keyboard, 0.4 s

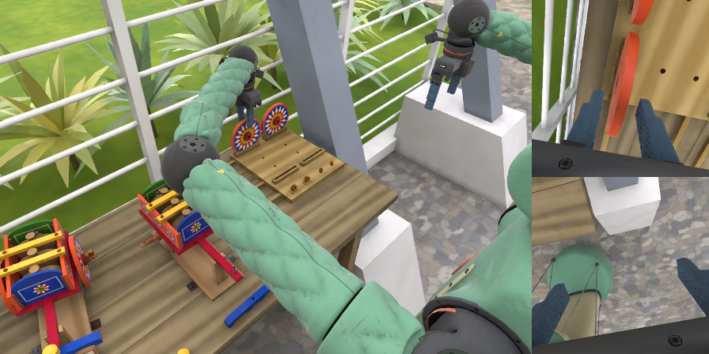R 473 532 910, 0 100 0, 73 0 68, 110. L -68 708 1061, 0 100 0, 68 0 -73, 34. Base. Camera 833, 0 67 74, 100 0 0

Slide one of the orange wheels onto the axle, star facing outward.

L> x34
